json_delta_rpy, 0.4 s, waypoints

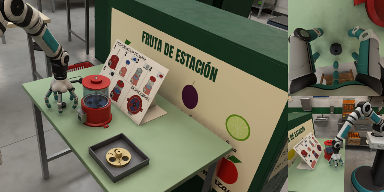R 504 348 23, -1 0 -100, -90 -43 1, 107, tips 0 -63 147, 58 -19 147, 35 49 147, -36 50 147, -60 -20 147. Camera 130 -802 843, 51 67 -54, 83 -56 9

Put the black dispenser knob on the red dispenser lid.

{"arm": {"position": {"x": -0.1, "y": 0.2, "z": -3.5}, "rotation": {"roll": 0.1, "pitch": -0.1, "yaw": 0.0}, "grip": 0.49, "thumb": {"thumb_x": 0.0, "thumb_y": 11.2, "thumb_z": 0.0}, "index": {"index_x": -17.5, "index_y": 6.0, "index_z": 0.0}, "middle": {"middle_x": -11.1, "middle_y": -14.4, "middle_z": 0.0}, "ring": {"ring_x": 11.2, "ring_y": -14.5, "ring_z": 0.0}, "little": {"little_x": 17.3, "little_y": 5.4, "little_z": 0.0}}}
